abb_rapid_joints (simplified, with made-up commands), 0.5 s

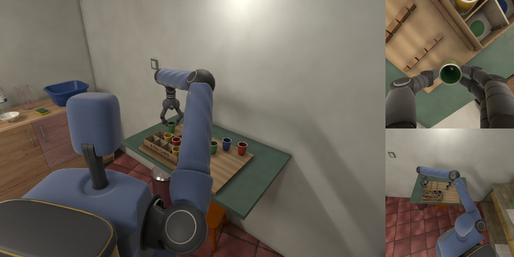R joints 123 -3 -130 63 -68 47 45, 925 83 97, 0 0 -100, -31 95 0, 46, tips 0 -35 176, 15 33 178, -15 34 178. Torso joints 523. Camera -330 -344 803, 85 19 -49, 23 -97 2
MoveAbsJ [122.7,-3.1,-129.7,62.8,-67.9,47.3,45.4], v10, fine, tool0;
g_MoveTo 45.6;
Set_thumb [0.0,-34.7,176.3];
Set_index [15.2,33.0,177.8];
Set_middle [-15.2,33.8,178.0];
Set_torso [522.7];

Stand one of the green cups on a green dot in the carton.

MoveAbsJ [125.1,-3.3,-129.4,62.7,-69.8,49.4,44.2], v60, fine, tool0;
g_MoveTo 29.7;
Set_thumb [0.0,-22.7,173.7];
Set_index [15.2,23.9,175.7];
Set_middle [-15.2,24.2,176.1];
